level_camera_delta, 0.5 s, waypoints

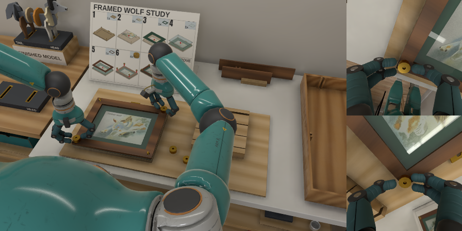R -46 794 776, 1 100 -1, -67 1 74, 27, tips 0 -23 129, 12 21 130, -12 22 131. L -327 795 651, -1 100 0, 99 1 13, 27, tips 0 22 129, 12 -22 130, -12 -22 131. Base. Camera 1636, -1 73 69, 100 2 0

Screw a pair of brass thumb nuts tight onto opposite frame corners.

R502500500499373501499t500500500i500500500m500500500 L498500500500372500501t500500500i500500500m500500500 B500500500
